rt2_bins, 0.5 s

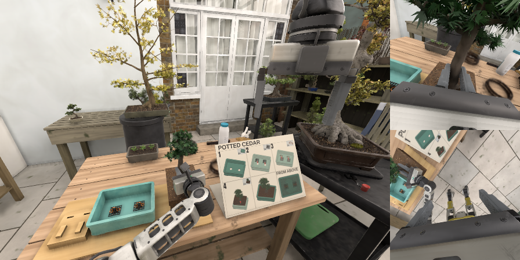R 455 -38 485, 0 0 -100, 0 -100 0, 110. L 579 276 176, 71 69 -15, 70 -71 4, 22. Base. Camera 127 34 569, 86 34 -39, 37 -93 0

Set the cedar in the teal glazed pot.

0 128 128 128 128 128 128 0 115 158 141 128 129 66 254 128 128 128
